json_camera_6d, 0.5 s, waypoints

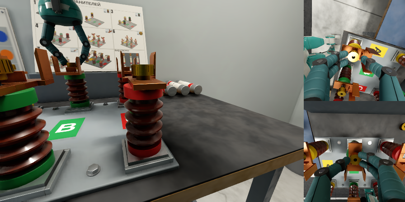R -226 -116 333, 1 95 30, 93 -12 34, 19, tips 0 -18 145, 12 17 146, -12 19 147. L -288 -37 65, 0 96 29, -51 -25 82, 29, tips 0 23 146, 12 -23 147, -12 -22 147. Base. Camera 142, 0 -96 -29
{"right": {"position": [-0.226, -0.116, 0.333], "rotation": [-0.361, -0.279, 0.890, 0.932, -0.115, 0.342], "gripper": 0.019, "thumb": [0.000, -0.018, 0.145], "index": [0.012, 0.017, 0.146], "middle": [-0.012, 0.019, 0.147]}, "left": {"position": [-0.288, -0.037, 0.065], "rotation": [-0.860, 0.150, -0.487, -0.510, -0.247, 0.824], "gripper": 0.029, "thumb": [0.000, 0.023, 0.146], "index": [0.012, -0.023, 0.147], "middle": [-0.012, -0.022, 0.147]}, "base": [0.000, 0.000, 0.000]}

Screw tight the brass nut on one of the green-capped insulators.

{"right": {"position": [-0.226, -0.117, 0.332], "rotation": [-0.371, -0.275, 0.887, 0.928, -0.116, 0.353], "gripper": 0.026, "thumb": [0.000, -0.022, 0.145], "index": [0.012, 0.020, 0.146], "middle": [-0.012, 0.023, 0.147]}, "left": {"position": [-0.289, -0.036, 0.065], "rotation": [-0.389, 0.265, -0.882, -0.921, -0.115, 0.371], "gripper": 0.029, "thumb": [0.000, 0.024, 0.146], "index": [0.012, -0.023, 0.147], "middle": [-0.012, -0.023, 0.147]}, "base": [0.000, 0.000, 0.000]}
